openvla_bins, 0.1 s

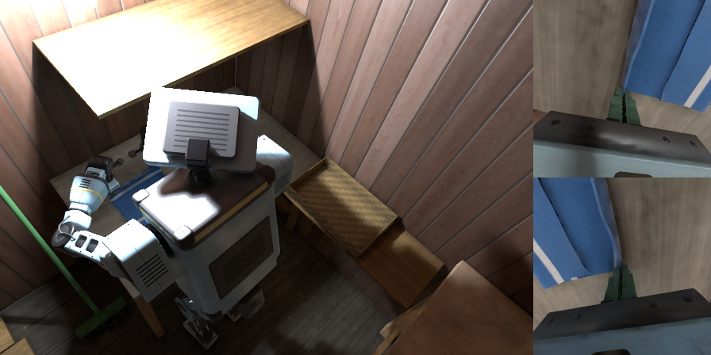R -512 -58 1667, -17 54 82, -71 -64 28, 3. L -661 63 1563, -16 53 83, 71 64 -28, 3. Base. Camera 1446, 11 -57 -81

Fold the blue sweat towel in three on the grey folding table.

135 130 121 133 125 131 0 135 129 121 133 125 131 6 128 128 128
